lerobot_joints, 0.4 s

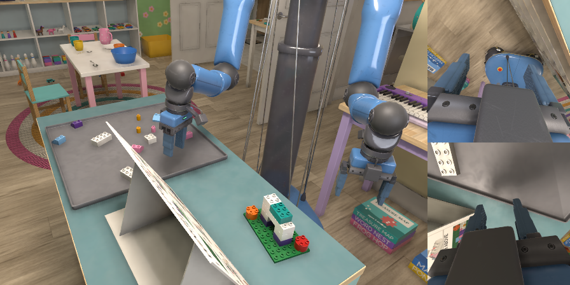R joints 8 11 104 -6 -112 92, 496 -292 895, 3 -9 -99, -98 21 -5, 47. L joints 2 10 100 0 -110 -2, 491 228 865, 0 0 -100, 0 -100 0, 94. Torso joints 700. Base. Camera 1198 21 1394, -82 -23 -53, -29 96 4
{"right_j1.pos": 7.8, "right_j2.pos": 11.5, "right_j3.pos": 103.7, "right_j4.pos": -5.5, "right_j5.pos": -112.3, "right_j6.pos": 92.1, "right_grip.pos": 50, "left_j1.pos": 1.7, "left_j2.pos": 10.1, "left_j3.pos": 100.1, "left_j4.pos": 0.0, "left_j5.pos": -110.3, "left_j6.pos": -1.7, "left_grip.pos": 100, "t1.pos": 700.4, "forward.pos": 0.0, "left.pos": 0.0, "turn_left.pos": 0.0}

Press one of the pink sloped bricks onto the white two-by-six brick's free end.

{"right_j1.pos": 14.3, "right_j2.pos": 10.8, "right_j3.pos": 104.0, "right_j4.pos": -4.3, "right_j5.pos": -112.9, "right_j6.pos": 103.2, "right_grip.pos": 50, "left_j1.pos": 1.7, "left_j2.pos": 10.1, "left_j3.pos": 100.1, "left_j4.pos": 0.0, "left_j5.pos": -110.2, "left_j6.pos": -1.7, "left_grip.pos": 100, "t1.pos": 700.3, "forward.pos": 0.0, "left.pos": 0.0, "turn_left.pos": 0.0}
